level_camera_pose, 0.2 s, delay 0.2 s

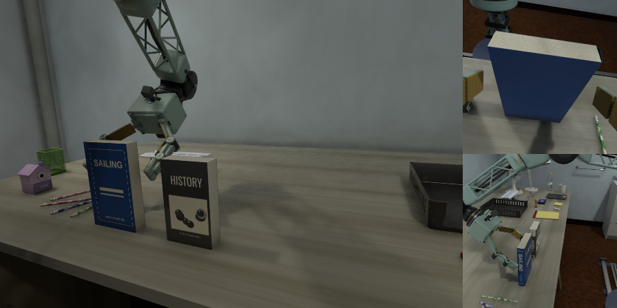R -267 168 639, -34 59 -73, -91 0 42, 174. Camera 292, -1 21 98, 100 4 0
R433542410466559427409500542174

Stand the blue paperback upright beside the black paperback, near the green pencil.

R432523408466559427409500542174
